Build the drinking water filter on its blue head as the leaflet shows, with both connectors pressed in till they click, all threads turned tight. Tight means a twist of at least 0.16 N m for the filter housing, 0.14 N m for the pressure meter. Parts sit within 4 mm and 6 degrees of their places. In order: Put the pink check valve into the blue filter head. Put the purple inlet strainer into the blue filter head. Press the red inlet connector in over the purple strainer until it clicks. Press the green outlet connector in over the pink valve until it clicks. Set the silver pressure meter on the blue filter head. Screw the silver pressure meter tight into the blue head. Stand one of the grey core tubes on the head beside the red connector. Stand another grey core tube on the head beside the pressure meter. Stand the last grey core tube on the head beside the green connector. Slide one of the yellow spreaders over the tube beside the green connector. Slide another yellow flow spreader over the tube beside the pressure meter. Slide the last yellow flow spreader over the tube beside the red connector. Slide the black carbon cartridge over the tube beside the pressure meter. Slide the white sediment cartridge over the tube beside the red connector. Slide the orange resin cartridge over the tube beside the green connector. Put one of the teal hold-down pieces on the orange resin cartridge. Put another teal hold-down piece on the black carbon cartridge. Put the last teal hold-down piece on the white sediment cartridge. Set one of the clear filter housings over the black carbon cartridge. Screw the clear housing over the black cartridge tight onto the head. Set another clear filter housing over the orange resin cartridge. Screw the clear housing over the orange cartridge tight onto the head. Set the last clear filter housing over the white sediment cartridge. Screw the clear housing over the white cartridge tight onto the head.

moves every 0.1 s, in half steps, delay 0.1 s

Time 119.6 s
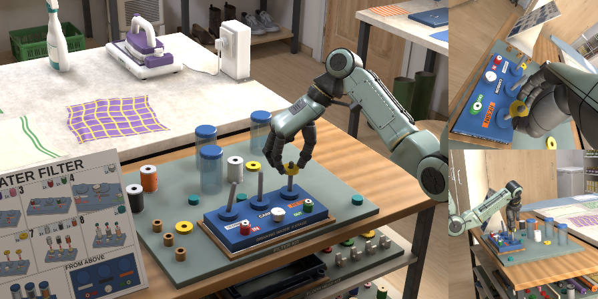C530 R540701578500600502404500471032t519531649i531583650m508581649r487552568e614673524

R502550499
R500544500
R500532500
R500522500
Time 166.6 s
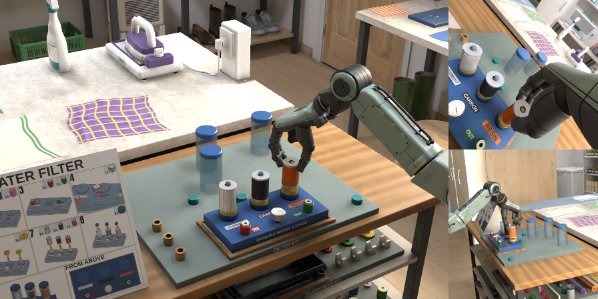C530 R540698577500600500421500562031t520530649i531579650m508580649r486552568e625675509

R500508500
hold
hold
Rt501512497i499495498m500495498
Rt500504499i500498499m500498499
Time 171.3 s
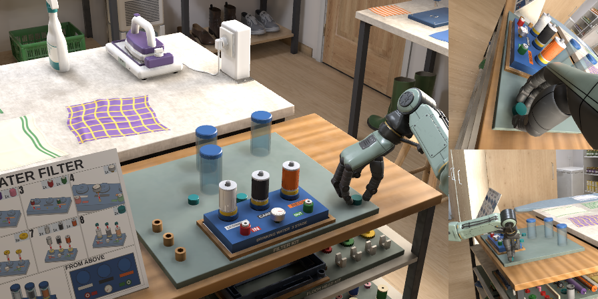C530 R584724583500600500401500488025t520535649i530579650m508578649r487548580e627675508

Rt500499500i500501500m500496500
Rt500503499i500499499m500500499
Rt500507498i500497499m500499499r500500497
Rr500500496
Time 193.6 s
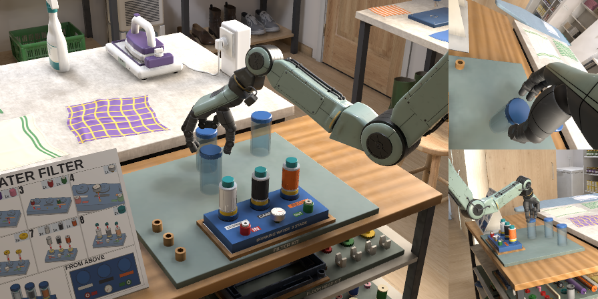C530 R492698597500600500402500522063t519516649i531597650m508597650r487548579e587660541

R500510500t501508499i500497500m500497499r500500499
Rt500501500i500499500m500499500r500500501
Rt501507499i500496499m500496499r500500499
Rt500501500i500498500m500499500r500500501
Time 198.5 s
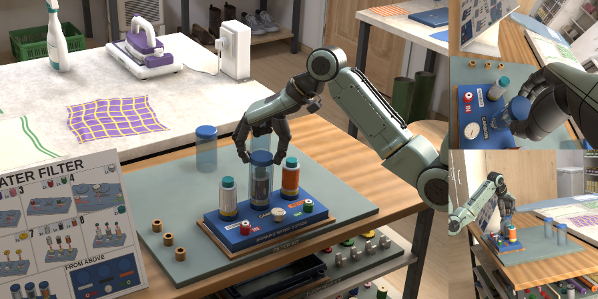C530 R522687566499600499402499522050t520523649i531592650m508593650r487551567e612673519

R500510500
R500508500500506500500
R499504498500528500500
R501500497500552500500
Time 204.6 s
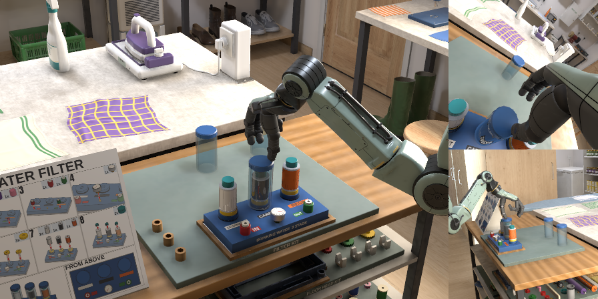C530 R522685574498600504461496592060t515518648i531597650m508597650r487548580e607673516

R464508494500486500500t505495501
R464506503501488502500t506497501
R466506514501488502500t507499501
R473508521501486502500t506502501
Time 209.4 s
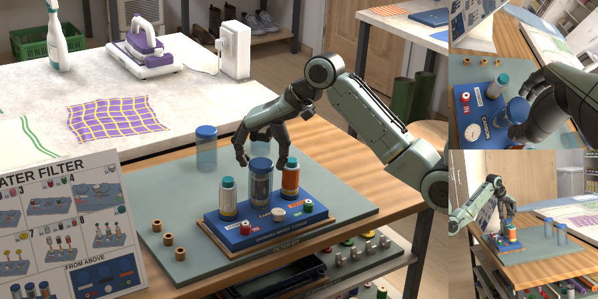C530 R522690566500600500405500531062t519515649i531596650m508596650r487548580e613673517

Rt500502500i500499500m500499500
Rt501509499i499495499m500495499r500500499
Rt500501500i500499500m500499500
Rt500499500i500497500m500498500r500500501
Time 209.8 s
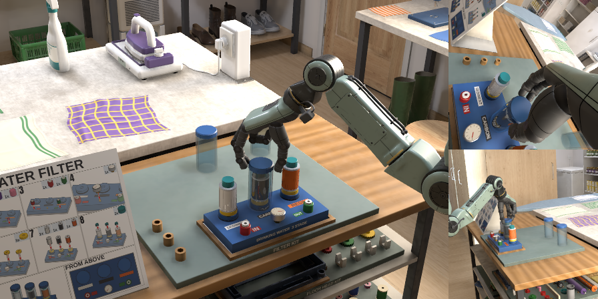C530 R522691566500600500405500531054t520520649i530593650m508593649r487548579e613673517

Ri500501500m500496500r500500501
Rm500495500
Ri500501500m500495500
R502500499t500509499i500496500m500497499r500500499
Rt501521497i499490499m500492498r500500497
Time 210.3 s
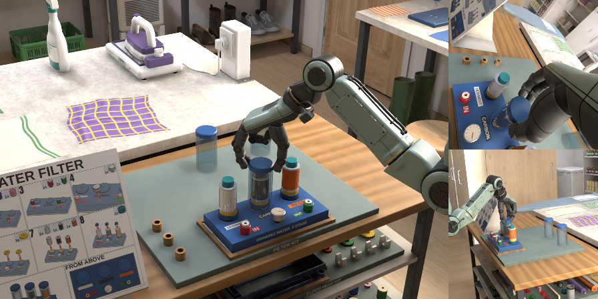C530 R522691566500600500405500531055t520518649i531593650m508590650r487548580e613673517

Rt502531494i499485498m500486496r500500496
Rt503531493i499486497m500485495r500500496
Rt503532492i499484497m499482495r500500496
Rr500500497
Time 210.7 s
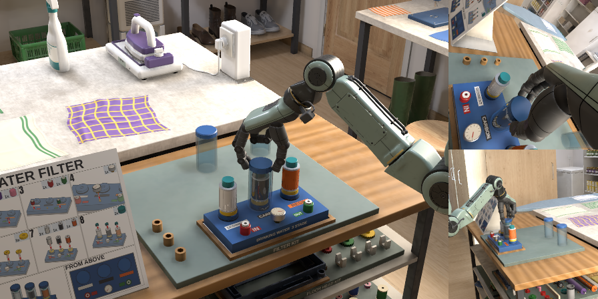C530 R522691566500600500405500531050t519522649i531591650m508590650r487548576e613673517

Ri498484497r500500497
Rr500501497
R500500500500508500500
R500500500498526501500r500501497
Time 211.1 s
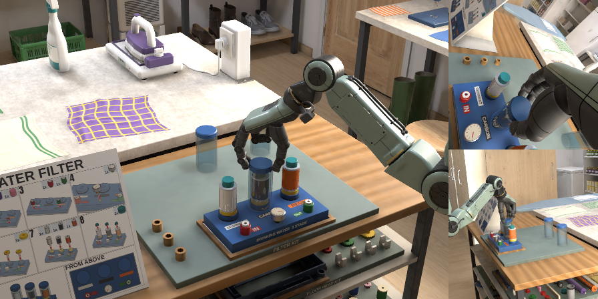C530 R522691566500600500405500531050t519522649i530590650m508590650r487549571e613674517

R500500500500542500500
R499500498500548500500
R499500498501548502500m500483495r500502498
R500500500500548500500
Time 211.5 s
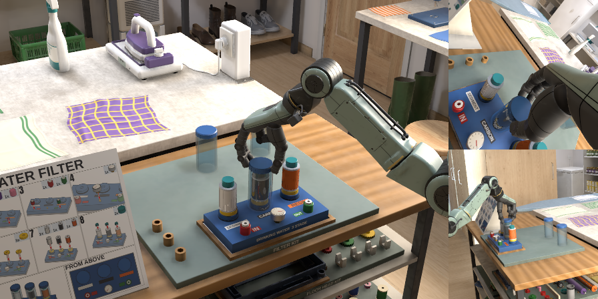C530 R522691566500600499419500559050t518522649i530590650m508590650r487550569e615674514

R500500500500548500500
R500500500502550499500
R500500500502550499500
R500498500500550500500t508532492
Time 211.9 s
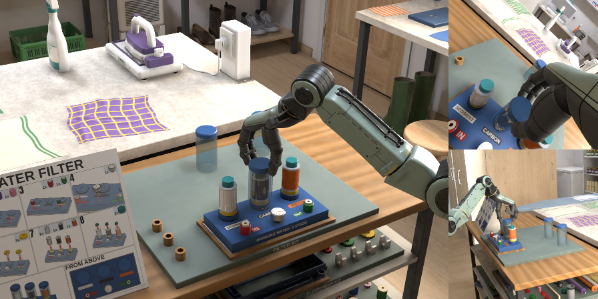C530 R522691566500600500446500584050t516521648i531590650m508590650r487551567e611673513

R501498502500546500500
R503500501500494500500t515532493m498480494
hold
Rt516532492
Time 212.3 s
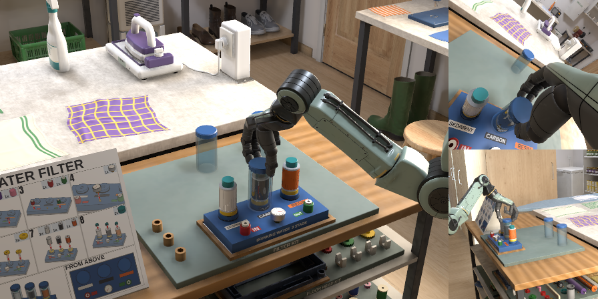C530 R522691566499600500455500589049t514522648i532589650m508590650r487551567e611673513

R497500499
hold
Rt511526495i498488498m499486496
Rt504510499i499495499m500494499
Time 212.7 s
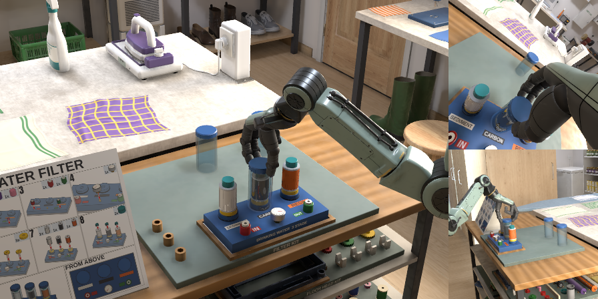C530 R522691566500600500454500589049t515522648i532589650m508590650r487551567e611673513

Rt500499500i500501500m501500500
Rm500501500
Rt501500500i500501500
Rt501500500i500501500m500501500
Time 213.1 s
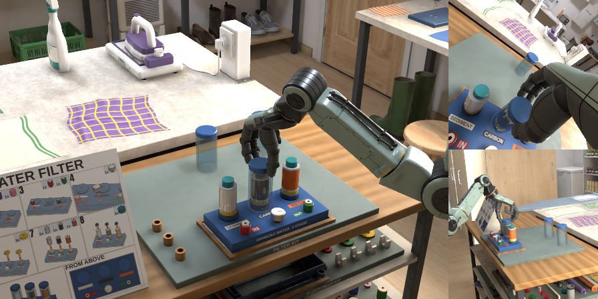C530 R522691566499600500455500589053t514519648i532591650m508592650r487551567e611673513

Rt501498500i500503500m500502500
Rt502494500i499507500m500506500r500499503
Rt503494500m501507499r500498507
Rt503497500i499503500m501503499r500497508
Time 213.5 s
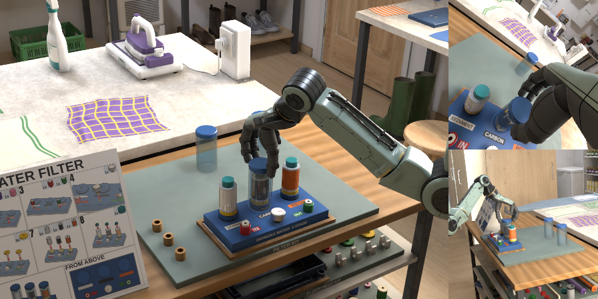C530 R521691566499600500455500589064t517514648i531597650m508598650r487550571e611673513

R500496500t502500500r500498508
R500478504t502501500m500498500
R501458513500498500500t501500500i500501500m500500501r500500503
R503454543500496500500
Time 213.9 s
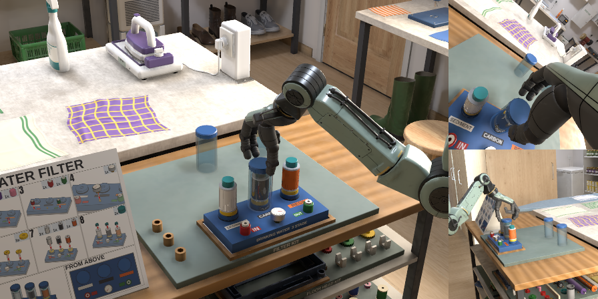C530 R521686567499600500455500589064t519514648i531597650m509598650r487548578e608673514

R505462577500494500500m500501500r500500501
R505478600500492500500
R506494609500490500500
R506500609500490500500
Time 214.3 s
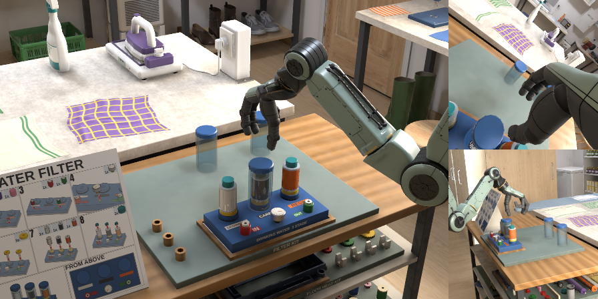C530 R522681587499600499449500586065t519514648i531598650m509599650r487548579e602670524

R506500609502490499500
R506502609502490499500
R506506609503490501500
R507508611503490501500
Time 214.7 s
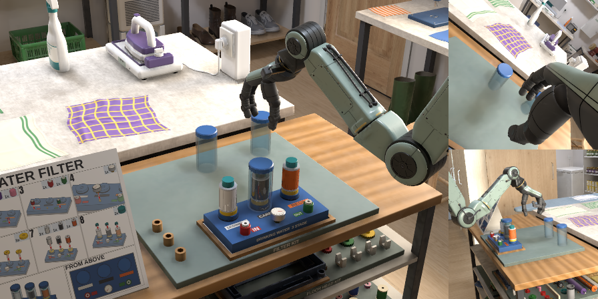C530 R524682611500600499442501582065t519514648i531598650m509599650r487548579e598666536

R507510611501490502500
R507514606501490502500
R505520600503490501500
R504526587503492501500
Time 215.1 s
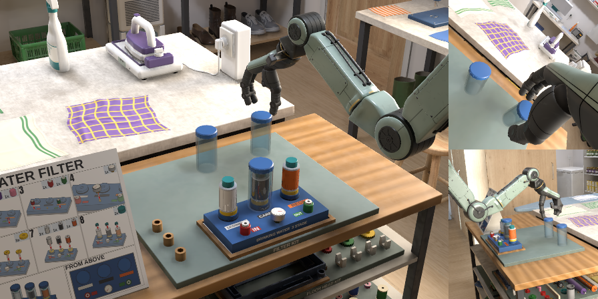C530 R525685635500600499436501577065t519514648i531598650m509599650r487548579e595659551

R503532566503494501500
R501534539
R499532514
R498520501
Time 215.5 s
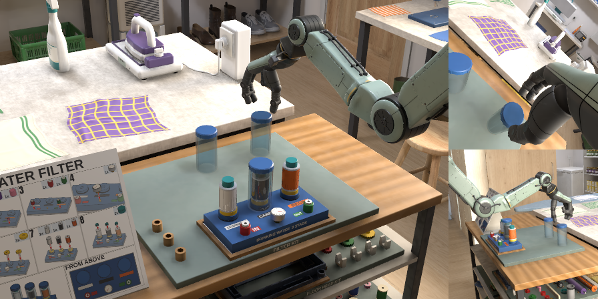C530 R526691645500600500434500575065t519514648i531598650m509599650r487548579e595656556

hold
hold
hold
R500516500
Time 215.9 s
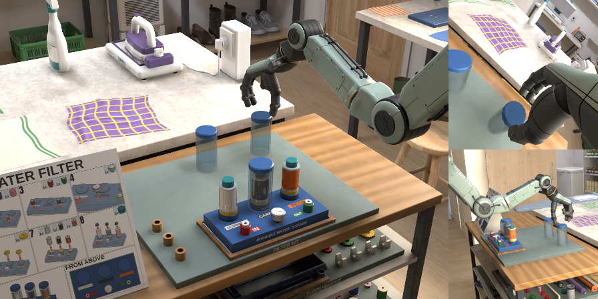C530 R526692645500600500434500575065t519514648i531598650m509599650r487548579e595657556

R500530500t500501500i500498500m500498500
R502530499t501505500
R502524499t500502500m500499500
R500516500m500499500
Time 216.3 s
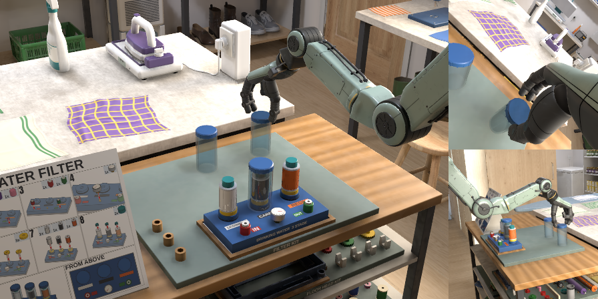C530 R526698645500600500434500575061t519517648i531597650m509597650r487548579e596657555

R500510500t500506500i500496500m500496500r500500499
Rt500501500i500499500m500499500r500500501
Rt500504500i500498500m500498500r500501500
Rt500500501i500499500m500498500r500500501
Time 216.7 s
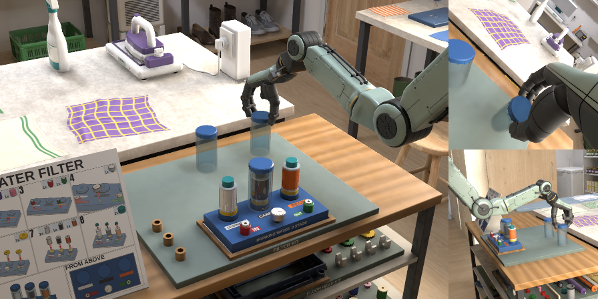C530 R526700645500600500434500575056t519520648i531594650m508595650r487549580e596658555

Rt500504500i500495500m500495500
Rt500504500m500495500
Rt500500499i500495500m500501500
Rt500507499i500498500m500497499r500500499
Rt501515498i499496499m499494498r500500496
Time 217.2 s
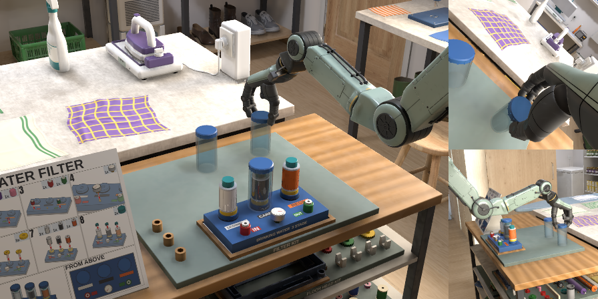C530 R526700645500600500434500575054t519519649i531591650m509593650r487548580e596658555

Rt502521497i499493499m499491498
Ri499492499r500500496
Ri499490499m500490498r500500497
Rr500500497
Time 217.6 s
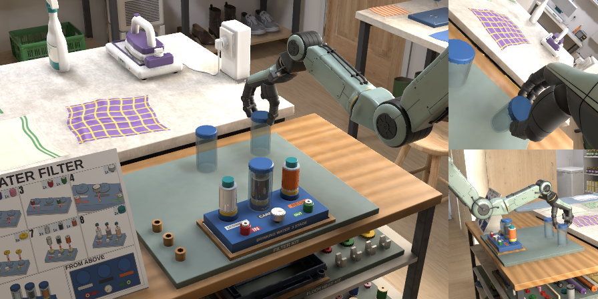C530 R526700645500600500434500575051t520522649i531592650m508592650r487548575e596658555

Rr500500497
R500496500r500501497
R500478500r500501497
R500454500
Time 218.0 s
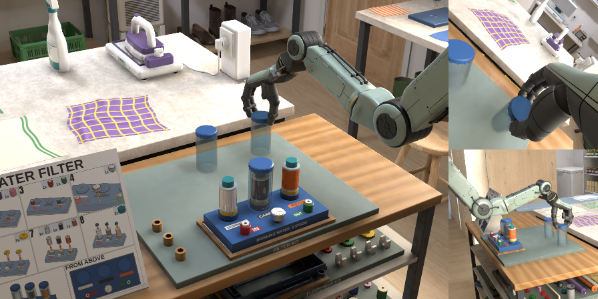C530 R526699645500600500434500575051t520522649i531591650m508592650r487549571e596657555

R501430494500498500500r500501497
R502414485
R506408468498498501500
R511412453498496501500t501519497r499502499
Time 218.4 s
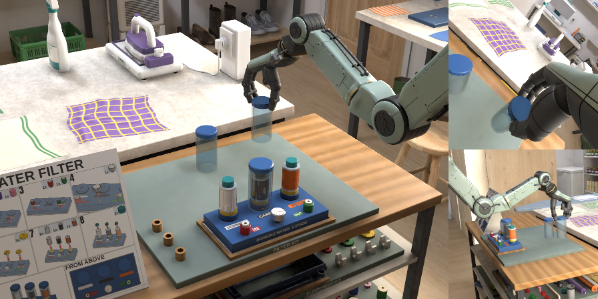C530 R526683643500600501433499574051t520522649i531591650m508592650r487550568e595656556

R514426435499494498500
R514438421499494498500
R518454411497494499500
R520464407497492499500
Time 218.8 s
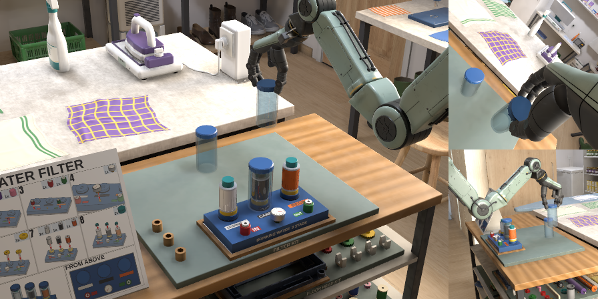C530 R529668628499600501430499572051t519522649i531591650m508592650r486552567e596660550

R520474403497492499500
R519482401497492499500
R520490399499492498500
R521494400498492497500
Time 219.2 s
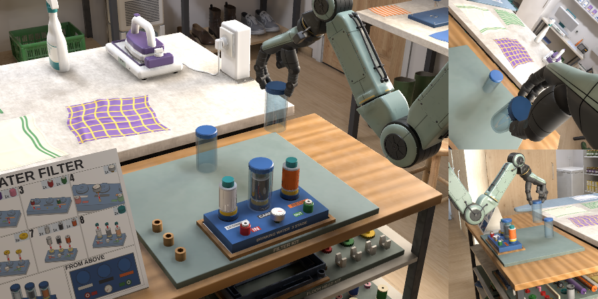C530 R534662607499600501426499568051t519522649i531591650m508592650r486552567e600666540

R520498403496492498500
R520500407497492499500
R519502420497494499500
R514504435497496499500
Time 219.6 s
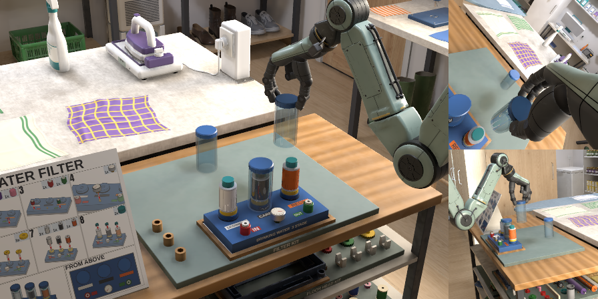C530 R539662586500600501423499563051t519522649i531591650m508592650r486552567e605670529

R509506454497496499500
R507508472
R502506487
hold
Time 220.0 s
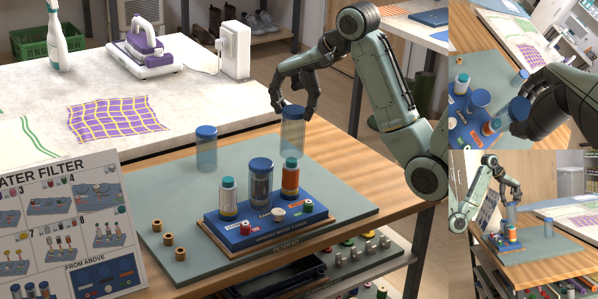C530 R540663577500600500421500562051t519522649i531591650m508592650r486552567e608672525

R500500500
hold
R502500499
R502506499
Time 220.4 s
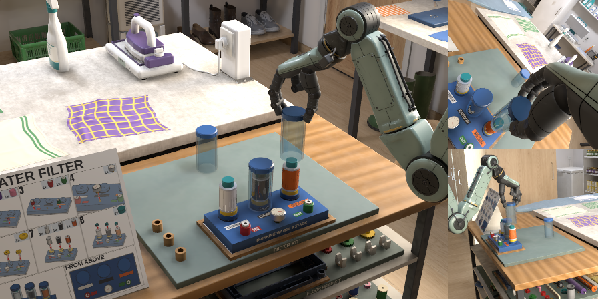C530 R540663577500600500421500562051t519522649i531591650m508592650r486552567e608672525

R503514498t500519496
R502522499
R500528500501498502500
R500532500501488502500
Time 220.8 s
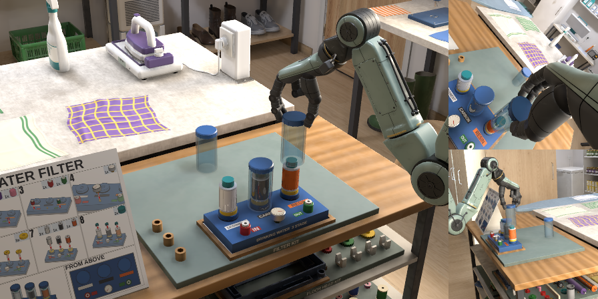C530 R541668577500600500421500561050t519522649i531591650m508592650r486552567e611673522

R502536499500478500500
R502542499500470500500
R500550500500464500500
R501550502498462501500
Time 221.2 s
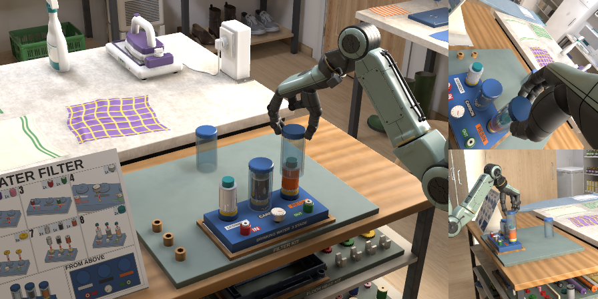C530 R541678577500600500409500543050t518522648i531591650m508592650r486552567e616674519

R503548501498466501500
R500538500501474502500
R500526500501484502500
R500516500500492500500
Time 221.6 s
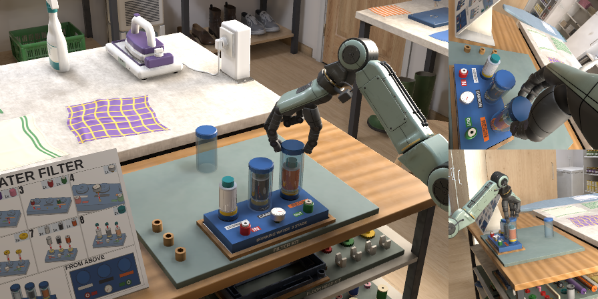C530 R541686577499600499403499523050t518522648i531591650m508592650r486552567e618674518

R502512499
R500510500
R500508500500504500500
R500504500500524500500
